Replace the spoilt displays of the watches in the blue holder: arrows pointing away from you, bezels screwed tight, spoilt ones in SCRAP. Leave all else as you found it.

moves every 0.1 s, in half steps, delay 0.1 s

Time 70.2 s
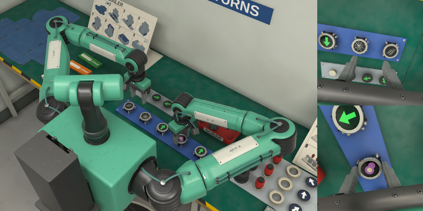C549 R515800464499600500424500435049e588726409 L472777502500600500424500565053e390719545

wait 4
R499498499501500499510
R499498499501500499508
hold
R500500497
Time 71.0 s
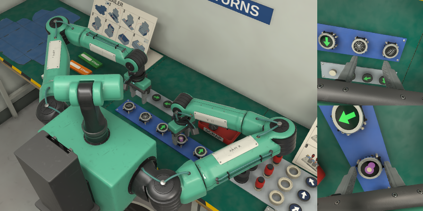C549 R515800464500600500424500436057e588725410 L472777502500600500424500565053e390719545

R500500497500526500500
R500498497500572500500e500498500
R499498499500604500500
R499498499500616500500e500496500
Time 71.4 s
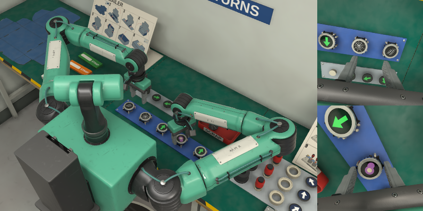C549 R515800464500600500407500464057e588725410 L472777502500600500424500565053e390719545

R499500499500618500500
R499498499500618500500e500496500
R500498497500618500500
R500498497500618500500e497492500
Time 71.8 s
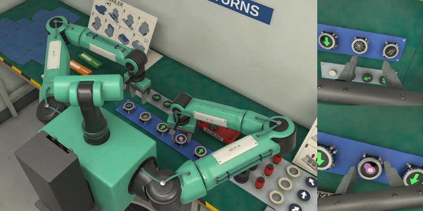C549 R515800464500600500412500547057e588724410 L472777502500600500424500565053e390719545

R500500497500618500500
R499498499501618501500
R500498500501620501500e503500497
R499498499500620500500
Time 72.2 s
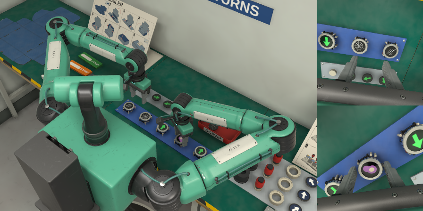C549 R515800464500600500478500597057e588723410 L472777502500600500424500565053e390719545

R499498499500618500500e497494503
R499500499500618500500
R500498497500618500500
R500498497500618500500e497492500
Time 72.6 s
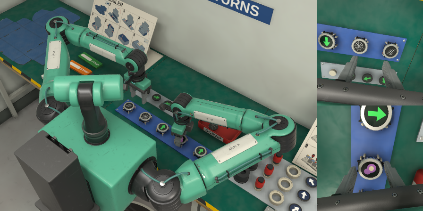C549 R515801464500600500560500580057e588723410 L472777502500600500424500565053e390719545

R500498497501618499500
R499498499501618499500
R499498499500604500500
R501500499500580500500
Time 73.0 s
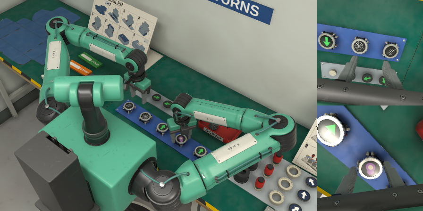C549 R515800464500600500600500508057e587721410 L472777502500600500424500565053e390719545

R501500499500550500460e499496501
R500500497500522500460
R499498499500504500460
R499498499500498500490
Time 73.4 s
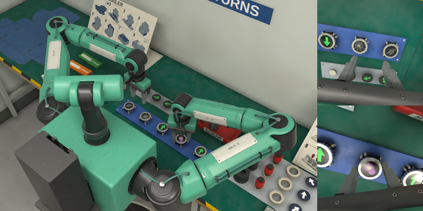C549 R515801464500600500597500478049e587721410 L472777502500600500424500565053e390719545

R499498499500486500490
R499498499500466500490
R499498499500438500500
R499498499500412500500
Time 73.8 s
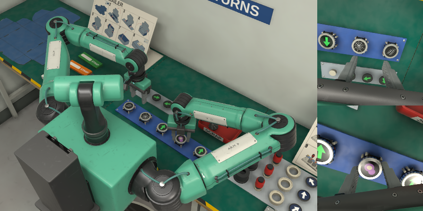C549 R515801464500600500600500495049e587721410 L472777502500600500424500565053e390719545

R500498497500396500500e501502499
R500498497501390501500
R499498499501388501500
R499498499500388500500e501506501
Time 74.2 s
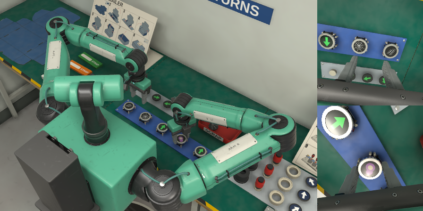C549 R515800464500600500577500564049e588723410 L472777502500600500424500565053e390719545

R500498500500388500500
R500498500500388500500
R500498497500388500500e501506499
R499498499500388500500
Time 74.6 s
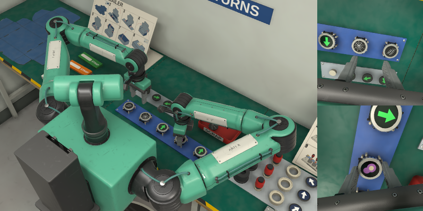C549 R515800464500600500506500600049e588724410 L472777502500600500424500565053e390719545

R499498499500388500500e500500500
R499498499500388500500
R499498499500388500500
R499498499500388500500e503504500
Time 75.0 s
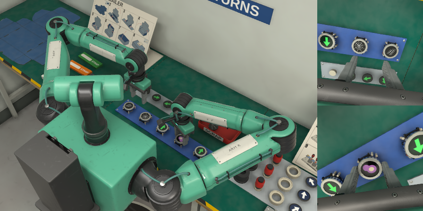C549 R515800464500600500431500573049e588724410 L472777502500600500424500565053e390719545

R500498497500388500500
R500500497500388500500
R499500499500390500500e500504500
R499498499500390500500
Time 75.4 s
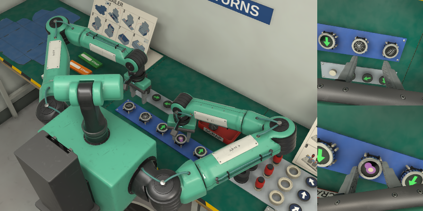C549 R515800464500600500400500500049e588725410 L472777502500600500424500565053e390719545

R499498499500400500500
R500498497500422500500
R501498499500450500500e500498500
R499498499500476500500
